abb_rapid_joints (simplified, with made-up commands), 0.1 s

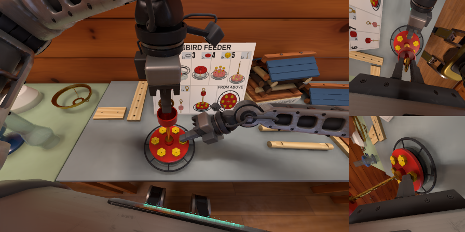R joints 79 44 -103 121 -79 32 -129, 312 13 73, -13 75 -65, 13 -64 -76, 0. L joints 100 27 -73 121 -71 104 -159, 301 63 248, 0 0 -100, -97 -23 0, 19. Torso joints 358. Base. Head 10 52. Camera 113 13 444, 61 10 -78, 17 -99 0
T_ROB_R: MoveAbsJ [78.9,43.6,-103.5,120.7,-79.2,32.0,-129.2], v10, fine, tool0;
T_ROB_R: g_MoveTo 0.0;
T_ROB_L: MoveAbsJ [99.5,27.1,-73.0,120.9,-71.1,103.7,-159.3], v10, fine, tool0;
T_ROB_L: g_MoveTo 19.3;
Set_torso [357.9];
Set_base [0.0,0.0,0.0];
Set_head [9.6,51.6];

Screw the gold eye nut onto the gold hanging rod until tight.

T_ROB_R: MoveAbsJ [78.9,43.2,-104.2,120.3,-80.0,32.5,-128.7], v60, fine, tool0;
T_ROB_L: MoveAbsJ [99.5,27.2,-73.0,120.8,-71.2,103.7,-159.4], v20, fine, tool0;
T_ROB_L: g_MoveTo 44.7;
Set_head [9.5,51.5];
